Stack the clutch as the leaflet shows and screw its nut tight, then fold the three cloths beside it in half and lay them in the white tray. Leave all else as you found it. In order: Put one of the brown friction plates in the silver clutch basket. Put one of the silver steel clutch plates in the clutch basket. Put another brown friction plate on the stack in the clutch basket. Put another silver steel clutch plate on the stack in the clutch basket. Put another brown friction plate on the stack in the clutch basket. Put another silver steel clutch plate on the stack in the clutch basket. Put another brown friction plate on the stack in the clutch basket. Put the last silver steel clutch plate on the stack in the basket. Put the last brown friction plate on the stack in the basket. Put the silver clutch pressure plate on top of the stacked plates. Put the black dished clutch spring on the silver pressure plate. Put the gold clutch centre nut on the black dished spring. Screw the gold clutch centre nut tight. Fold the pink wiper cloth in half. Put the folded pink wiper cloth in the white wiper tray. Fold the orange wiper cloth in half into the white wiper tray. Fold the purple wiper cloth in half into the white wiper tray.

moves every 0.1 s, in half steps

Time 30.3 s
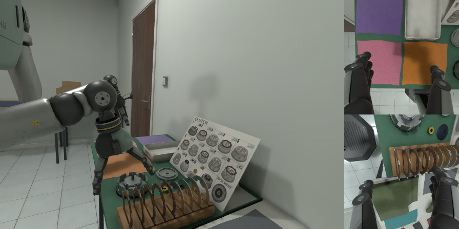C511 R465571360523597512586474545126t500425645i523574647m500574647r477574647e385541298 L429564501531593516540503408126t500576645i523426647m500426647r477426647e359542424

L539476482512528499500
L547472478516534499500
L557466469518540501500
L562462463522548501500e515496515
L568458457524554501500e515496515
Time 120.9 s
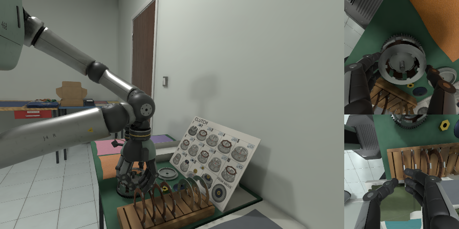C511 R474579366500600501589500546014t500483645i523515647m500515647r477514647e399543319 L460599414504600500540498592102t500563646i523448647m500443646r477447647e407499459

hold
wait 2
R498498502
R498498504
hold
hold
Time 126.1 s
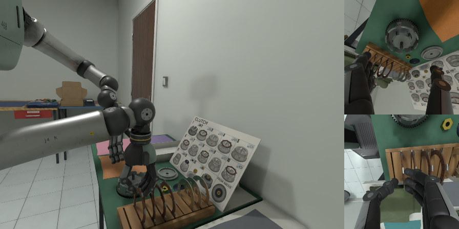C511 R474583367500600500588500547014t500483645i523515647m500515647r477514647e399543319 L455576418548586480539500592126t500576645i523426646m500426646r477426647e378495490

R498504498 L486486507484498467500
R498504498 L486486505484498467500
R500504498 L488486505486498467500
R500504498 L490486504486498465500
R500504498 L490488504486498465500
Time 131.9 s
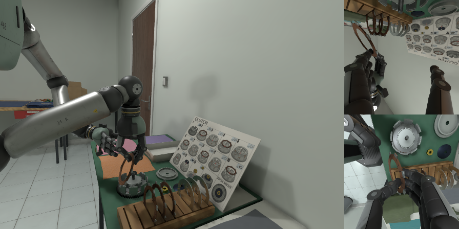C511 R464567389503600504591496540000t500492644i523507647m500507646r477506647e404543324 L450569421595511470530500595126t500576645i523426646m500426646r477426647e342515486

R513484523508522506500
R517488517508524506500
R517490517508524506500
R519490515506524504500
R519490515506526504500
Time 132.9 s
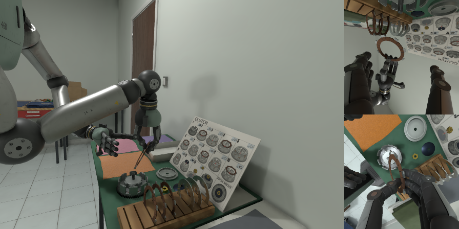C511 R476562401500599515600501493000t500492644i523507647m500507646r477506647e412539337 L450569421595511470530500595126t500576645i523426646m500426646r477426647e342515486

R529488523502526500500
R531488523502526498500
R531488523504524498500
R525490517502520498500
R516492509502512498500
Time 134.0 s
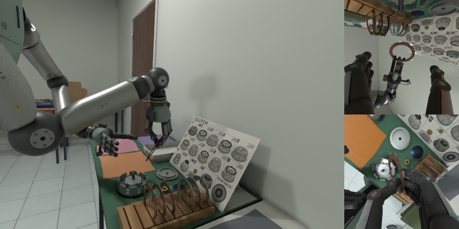C511 R485559407505599516596500471000t500492644i523507647m500507646r477506647e421536341 L450569421595511470530500595126t500576645i523426646m500426646r477426647e342515486

L515486489513500511500
R498498498 L525482487519498517500
L531482484523498521500
Rt500507497r500499500 L537484480523500523500
Ri500499500 L545486478523500523500
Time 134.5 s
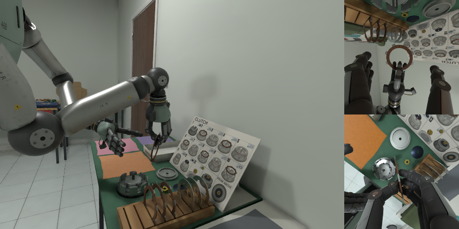C511 R485559408505599516596500471000t500495643i523502644m500508646r477499644e421536341 L457566418592531475530488595126t500576645i523426646m500426646r477426647e348511489

L557488477521500521500
Ri500499500m500494498r500499500 L565492477517500517500
Rm500493498 L569504479511500511500
L565516479e563506473
L547520484
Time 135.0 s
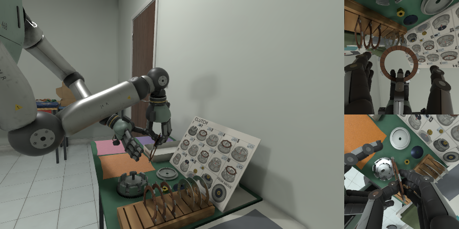C511 R485559408505599516596500471000t500496643i523502644m500509647r477499645e421536341 L475567413587546480532481593126t500576645i523426646m500426646r477426647e365511485

Ri500499500 L528514491
L510508496
hold
hold
hold
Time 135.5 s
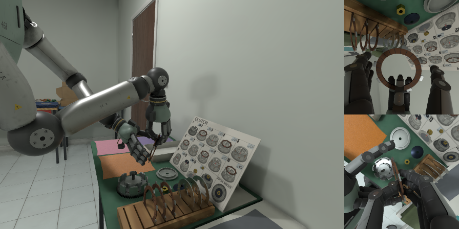C511 R484559408505599516596500471000t500496643i523501644m500509647r477499645e421536341 L479569412587545480532481593126t500576645i523426646m500426646r477426647e368512483

hold
L500498494496496496500
L500496492492494492500
L500496490487492489500
L501494488483488485500
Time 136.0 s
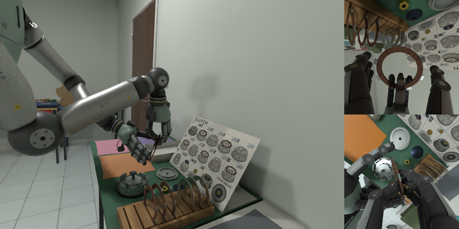C511 R485559408505599516596500471000t500496643i523501644m500509647r477499645e421536341 L479568411590538481526486596126t500576645i523426646m500426646r477426647e367515480

L499494488481488485500
L499494486483488485500
L502496490487492489500
L500496492492494492500
L500498498496496496500
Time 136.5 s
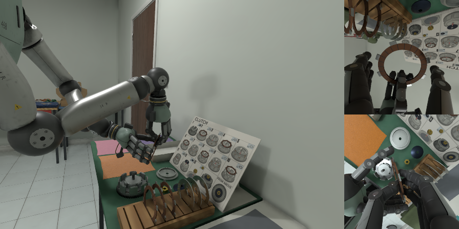C511 R485559407505599516596500471000t500496643i523501644m500509647r477499645e421536341 L480567409595527485517496598126t500576645i523426646m500426646r477426647e365522474

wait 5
L498498496
hold
hold
hold
Lt500497500i500504500m500504500r500504500
L498498498t500493500i500507500m500508500r500507500
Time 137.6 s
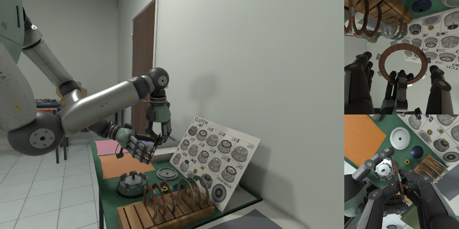C511 R485559408505599516596500471000t500496643i523501644m500509647r477499645e421536341 L480567408595527485517496599126t500574645i523429647m500428646r477428647e365522473

Lt500490500i500510500m500510500r500510500
Lt500489500i500510500m500511500r500510500
L498498498t500491500i500511500m500511500r500510500
Lt500492500i500510500m500510500r500511500
Lt500505500i500499500m500505500r500498500
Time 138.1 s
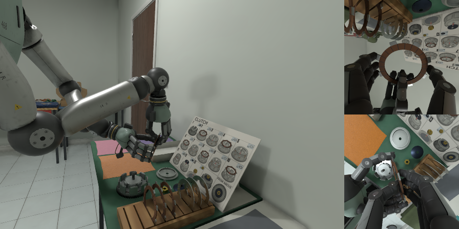C511 R485559408505599516596500471000t500496643i523501644m500509647r477499645e421536341 L480567408595527485517496599105t500566645i523441646m500443646r477441647e365522473

L498498498t500501500i500501500m500500501r500499500
Lt500496501i500502500m500500501r500500501
Lt500494502i500504501m500502501r500504501
Lt500493501i500505501m500505500r500505500
Li500506501
hold
Lm500503500
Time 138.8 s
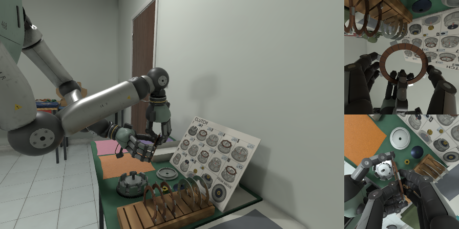C511 R485559408505599516596500471000t500496643i523501644m500509647r477499644e421536341 L480567408595527485517496599104t500566645i523441646m500444647r477441647e365522473

Li500504500
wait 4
Rt500504498i500501500m500494498r500501500
Rt500495500i500509501m500501499r500510501
Rt500485502i500516502m500509500r500519502
Rt500483502i500516502m500510500r500519502
Rt500485501i500514501m500510500r500515501
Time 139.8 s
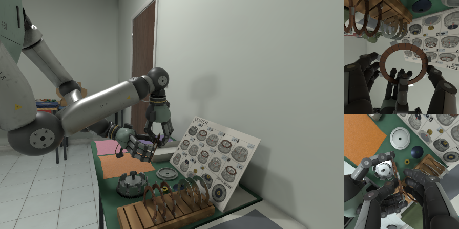C511 R485559408505599516596500471015t500484645i523515646m500516647r477516646e421536341 L480567408595527485517496599104t500566645i523441646m500444647r477441647e365522473

Ri500508501m500506500
hold
Rt500498500
Rm500501500
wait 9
R500496498 L496504500
R500492496 L496510500
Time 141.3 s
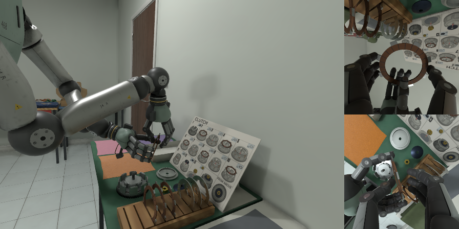C511 R485559407505599516596500471026t500477645i523521647m500521647r477521646e421536341 L479568409595527485517496599104t500566645i523441646m500444647r477441647e365522473

R500488496 L494518502
R502486496 L492520502
R502484496 L492520502
R502486496 L494518502
R502488496 L494516502
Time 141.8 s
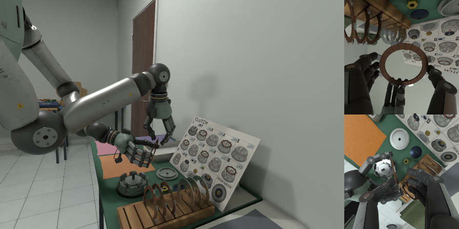C511 R485555407505599516596500471026t500477645i523521647m500521647r477521646e422535342 L478574410595527485517496599104t500566645i523441646m500444647r477441647e364524472

L496510500
R500494498
L498500498
R498498498
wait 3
L498498500
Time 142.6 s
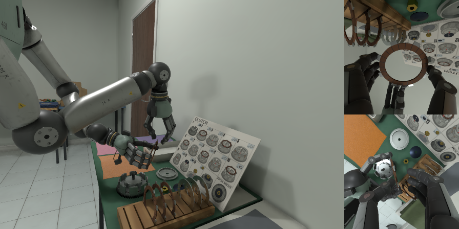C511 R486555407505599516596500471026t500477645i523521647m500521647r477521646e423535342 L478575410595526485517496599104t500566645i523441646m500444647r477441647e363524471

hold
L500498500
hold
hold
L498498498
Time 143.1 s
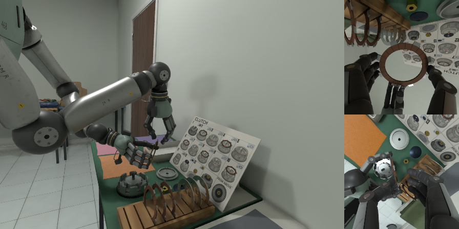C511 R486555407505599516596500471026t500477645i523521647m500521647r477521646e423535342 L478575410595527485517496599104t500566645i523441646m500444647r477441647e363524471

R500498496500498500500t500503500i500496500m500497500r500497500 L496498498500502504500
R504498490502494500500t500504500i500494500m500495500r500496500 L494498502501504512500e509480524
R507500484502490500500t500504500r500496500 L494498504503508518500
R509500482502486500500t500504500m500495500r500496500 L492498504503510524500
R511500479504482500500t500501500m500499500r500499500 L488498505503510528500
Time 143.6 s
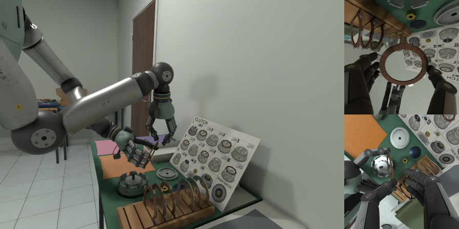C511 R488555404503598518598501479016t500482645i523515647m500516647r477517646e422535342 L476575411589541480523498597104t500566645i523441646m500444647r477441647e365519478

R511502477504482500500t500504499i500497499m500498499r500498500 L488498507505510528500
R513502477502484500500t500502500i500499500m500499500r500498500 L488498505507510528500
R515502479500484500500t500503500i500498500m500498500r500499500 L488500505507510530500
R515504479500482500500t500500501i500501500m500500501 L488502505507510530500
R515504479502482500500t500501500i500499500m500499500r500499500 L488502505507510528500
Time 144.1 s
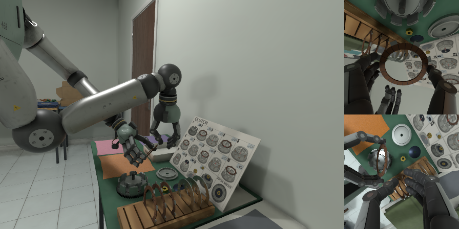C511 R492556398500598520600501496013t500484645i523514647m500514647r477515646e421535344 L473576413573564476532499595104t500566645i523441646m500444647r477441647e369509485

R515504479502484498500i500501500m500501500 L488504503507510528500
R515504479500484498500m500500499 L486504501509510530500
R515506481500482500500m500501500 L486504503511510529500
R515506481500484500500m500500501 L486504501511508527500
R517508481500484500500m500500501 L486504499513508527500
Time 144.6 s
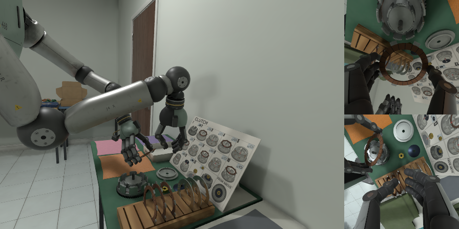C511 R497558393497598520599501512013t500484645i523514647m500515647r477514646e422534345 L469578413552582477540500592104t500566645i523441646m500444647r477441647e378503485

R517512481500482498500 L484506499515510527500
R517514483498484498500 L484506499515510527500
R519518485496484498500 L484506499515508527500
R519522487494484498500 L484508497515508525500
R519528487492486496500 L484508497515508525500
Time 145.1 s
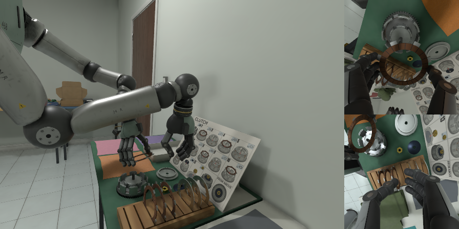C511 R502564390495599516596500528013t500484645i523514647m500515647r477514646e425533345 L465580414528595486548499588104t500566645i523441646m500444647r477441647e393499477

R519528489492486496500 L484510497515508525500
R518530491492486496500 L484512497515508525500e556474455
R518532491492486494500 L484516497515510525500e560466451
R520534491490488494500 L484520499515508525500e557468445
R520534493490488496500 L486536499513506521500e549478444
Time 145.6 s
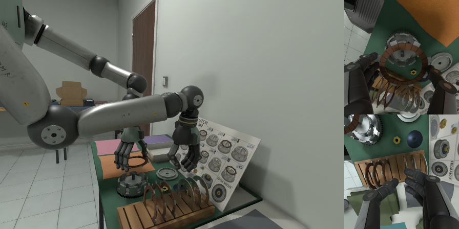C511 R508573387497600506592500540013t500484645i523514647m500515647r477514646e430532342 L461586413504600498555499584104t500566645i523441646m500444647r477441647e408492465

R520534495490488496500 L490560498509504516500e530500448
R516530495492490496500 L494564500504504508500
R508520498494492496500 L496550500502502502500
R504510498496496496500 L496528500
R500502500498498498500
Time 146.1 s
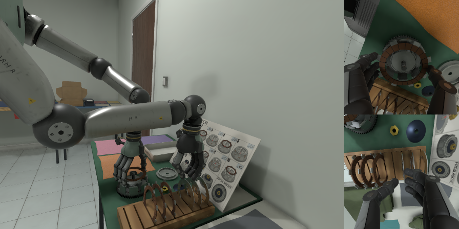C511 R512580386499600500589501546013t500484645i523514647m500515647r477514646e434530340 L459599413499600501556500583104t500566645i523441646m500444647r477441647e411495456

R498498500
L498498500
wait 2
L498498500
hold
R496498500
R496498502
R496496502
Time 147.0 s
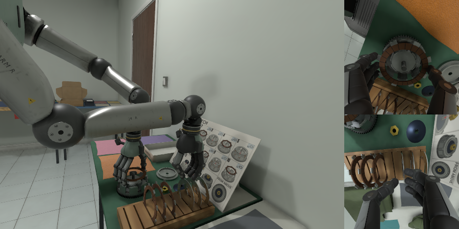C511 R512580386500600500589500546013t500484645i523514647m500515647r477514646e434530340 L460599413499600501556500583104t500566645i523441646m500444647r477441647e411495456

hold
hold
hold
L498500500
L498502500
L498504498
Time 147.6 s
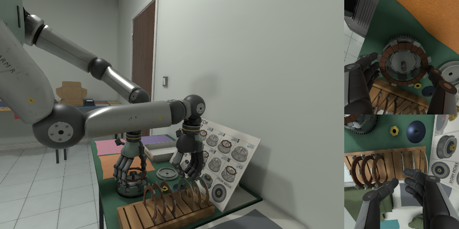C511 R512579386500600500589500546013t500484645i523514647m500515647r477514646e434530340 L460599413499600501556500583104t500566645i523441646m500444647r477441647e411495456

L498504498
L498504500
L498504500
L498504500
hold
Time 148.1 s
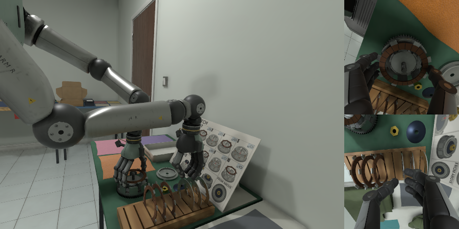C511 R512579386500600500589500546013t500484645i523514647m500515647r477514646e434530340 L460601413499600501556500583104t500566645i523441646m500444647r477441647e411496455

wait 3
Lt500497500i500502500m500502500r500502500
Lt500501500i500500501m500500501r500500501
Li500499500m500499500r500499500
Li500499500m500499500r500499500
Lt500501501i500499500m500499500r500499500
Lt500501500i500498500m500498500r500498500
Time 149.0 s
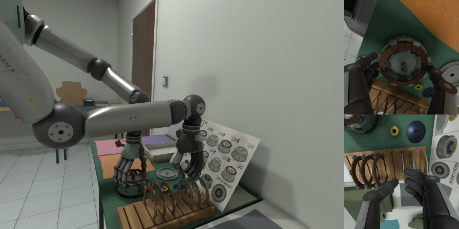C511 R512579386500600500589500546013t500484645i523514647m500515647r477514646e434530340 L460601413499600501556500583107t500568645i523440646m500443647r477440647e411496455

Lt500504500i500495500m500495500r500495500
Lt500503500i500493500m500491500r500494500
Lt500501500i500495500
Lt500499500
Lt500498500
hold
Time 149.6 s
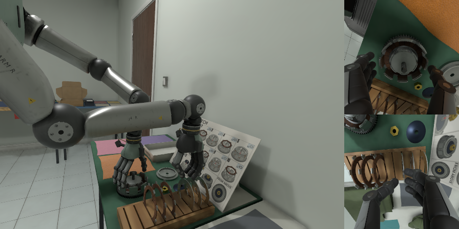C511 R512579386500600500589500546013t500484645i523514647m500515647r477514646e434530340 L460601413499600501556500583117t500569645i523433646m500433647r477433647e411496455

hold
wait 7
R498500500 L496478500t500503500i500497500m500496500r500497500
R500500502 L496454500t500506500i500495501m500493500r500493500
R500500502 L496432502498500496500t500506500i500495501
R500502502 L494424502496498492500i500496500e498460542
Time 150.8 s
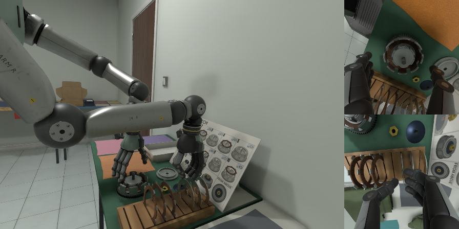C511 R513580387500600500589500546013t500484645i523514647m500515647r477514646e435530341 L460590413501600500556499583126t500575645i523427647m500426647r477426647e411492460

R500504502 L490436506491494484500m500499500e481468559
R502504502 L486456509487490479500
R500504502 L485470511485490475500
R498502500 L485478511483490473500
R498504500 L487482511483490471500
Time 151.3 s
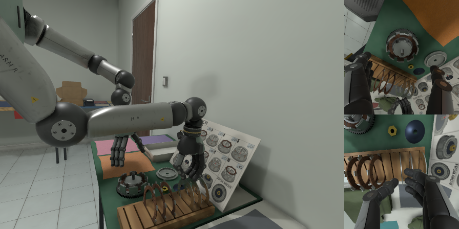C511 R513581387500600500589500546013t500484645i523514647m500515647r477514646e435530341 L457580416524596489548498588126t500576645i523426646m500426647r477426647e399489478

R498506498 L488484509483490471500
R498504498 L486488507483490471500
R498504498 L486488507485490471500
R498506498 L486488509485492471500
R498506498 L486488507484494469500
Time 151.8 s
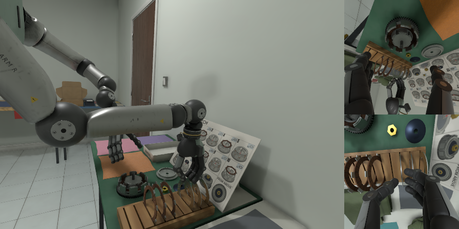C511 R513583387500600500589500546013t500484645i523514647m500515647r477514646e435530341 L454576418551584478540500592126t500576645i523426646m500426647r477426647e376493492

R498504500 L488488507484496469500
R498504500 L490488504486496469500
R498504498 L490488504486496467500
R500506496 L490486502486496467500
R500506498 L492488504488496467500e452518500
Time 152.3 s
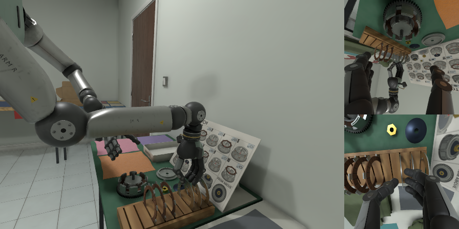C511 R513585387500600500589500546013t500484645i523514647m500515647r477514646e435530341 L452572420573562472536500593126t500576645i523426646m500426647r477426647e356498496

R498504498 L494488502488496467500
R498504498 L492490502488496467500
R500506498 L492492502488496467500
R500504498 L494492502488496467500
R498504498 L494494500486496467500
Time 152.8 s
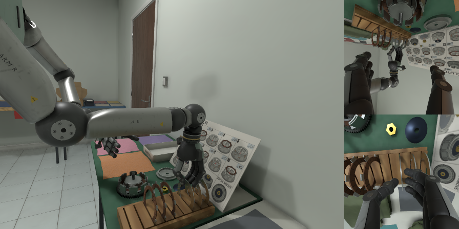C511 R513587387500600500589500546013t500484645i523514647m500515647r477514646e435530341 L451570421589534469533499594126t500576645i523426646m500426647r477426647e346505493

R498506498 L494496500488494467500
R498506498 L494498500490494468500
R498506496m500500499 L496498498493496474500
R498506496500500500500 L498498498495498484500
L500498498498500492500
